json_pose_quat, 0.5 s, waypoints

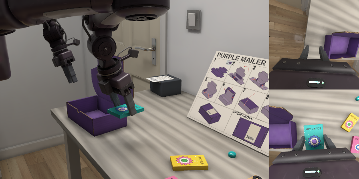R 408 -212 966, 34 -1 -94, -4 -100 0, 65. L 471 217 960, 18 -27 -95, -9 -96 26, 36. Base. Camera -92 -834 1269, 63 72 -30, 75 -66 -2
{"right": {"position": [0.408, -0.212, 0.966], "rotation": [0.003, 0.985, -0.021, 0.172], "gripper": 0.065}, "left": {"position": [0.471, 0.217, 0.960], "rotation": [0.133, 0.986, -0.034, 0.097], "gripper": 0.036}, "base": [0.000, 0.000, 0.000]}

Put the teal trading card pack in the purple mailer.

{"right": {"position": [0.442, -0.017, 0.949], "rotation": [0.007, 0.984, -0.039, 0.171], "gripper": 0.062}, "left": {"position": [0.471, 0.218, 0.960], "rotation": [0.134, 0.986, -0.034, 0.097]}}
